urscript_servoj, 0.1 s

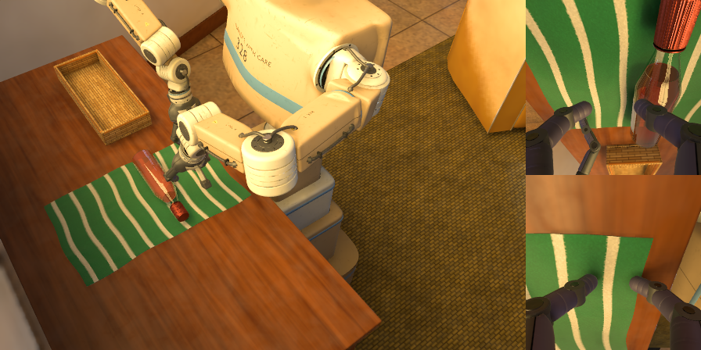R joints 102 14 -124 128 -43 -14 15, 255 -89 17, 0 26 -97, -100 0 0, 32, tips 0 -24 146, 0 24 147. L joints 99 20 -105 110 -52 2 0, 345 40 80, 1 -41 -91, 100 0 1, 43, tips 0 29 146, 0 -30 147. Torso joints 521. Base. Camera 627 798 1059, -35 -51 -78, -83 56 0
servoj([1.7818, 0.2462, -2.1675, 2.2330, -0.7567, -0.2451, 0.2551]) # right
rq_move(190) # right
set_thumb([0.000, -0.024, 0.146]) # right
set_index([0.000, 0.024, 0.147]) # right
servoj([1.7202, 0.3541, -1.8403, 1.9285, -0.9009, 0.0302, 0.0076]) # left
rq_move(169) # left
set_thumb([0.000, 0.029, 0.146]) # left
set_index([0.000, -0.030, 0.147]) # left
set_torso([0.521])
set_base([0.000, 0.000, 0.0000])

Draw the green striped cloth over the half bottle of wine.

servoj([1.7842, 0.2463, -2.1662, 2.2340, -0.7577, -0.2435, 0.2569]) # right
set_thumb([0.000, -0.024, 0.145]) # right
set_index([0.000, 0.025, 0.147]) # right
servoj([1.7640, 0.3147, -1.8812, 2.1058, -0.9854, -0.0442, 0.1942]) # left
rq_move(188) # left
set_thumb([0.000, 0.025, 0.145]) # left
set_index([0.000, -0.025, 0.147]) # left
set_torso([0.520])
